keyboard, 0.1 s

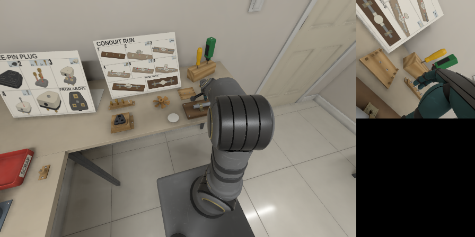R 138 498 550, 18 95 26, -10 -24 96, 70, tips 13 -1 105, 20 80 105, 5 82 105. Base. Head -16 53. Camera 577, 0 80 60, 100 0 0

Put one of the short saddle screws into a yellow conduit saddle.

> d2 w4 i1 e1 x5 thumb -1 -7 -1 index 0 4 -1 middle 0 2 0
